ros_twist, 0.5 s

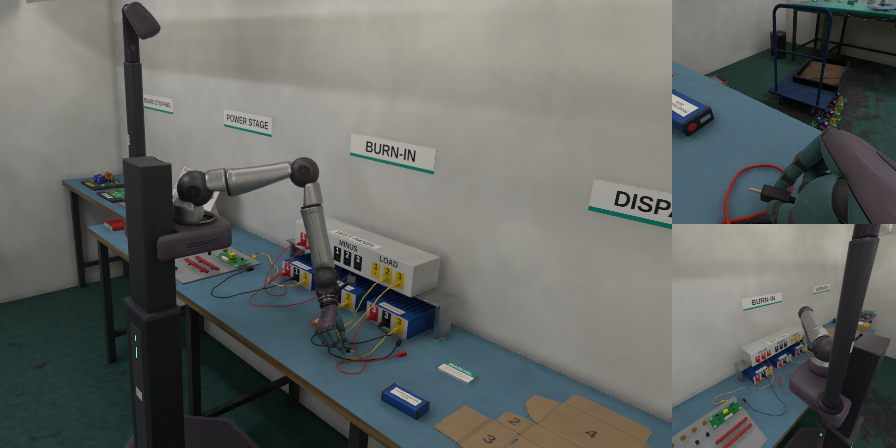R 290 -491 47, 21 -54 -82, -94 -35 -1, 0, tips 15 35 125, 16 57 126, 6 43 70, -10 40 62, -21 40 56. Base. Camera -727 -1516 887, 65 70 -29, 74 -67 5

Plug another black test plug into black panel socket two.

twist: {linear: {x: 0.004, y: 0.001, z: 0.014}, angular: {x: 0.00, y: 0.00, z: 0.03}}
gripper: {position: 0.000}
thumb: {thumb_x: 0.000, thumb_y: 0.000, thumb_z: 0.000}
index: {index_x: 0.000, index_y: 0.000, index_z: 0.000}
middle: {middle_x: 0.000, middle_y: 0.000, middle_z: -0.007}
ring: {ring_x: 0.000, ring_y: 0.002, ring_z: -0.006}
little: {little_x: -0.001, little_y: -0.001, little_z: -0.006}
cmd_vel: {linear: {x: 0.000, y: 0.000}, angular: {z: 0.000}}
